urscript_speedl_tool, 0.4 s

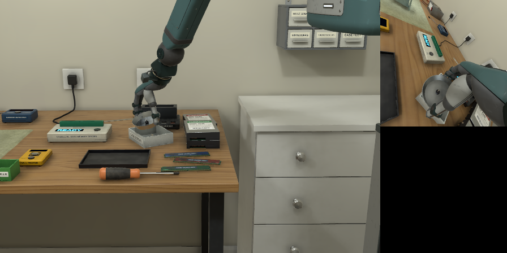R -137 356 1363, 1 100 -2, -63 2 78, 82, tips 15 -5 125, 21 94 125, 4 91 125. Camera 444, 0 27 96, 100 0 0

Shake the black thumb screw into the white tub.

speedl(in_tool([-0.098, 0.020, 0.002, -0.03, -0.58, -0.67]), a=5)
rq_move(76)
set_thumb([0.000, 0.000, 0.000])
set_index([0.000, 0.000, 0.000])
set_middle([0.000, 0.000, 0.000])
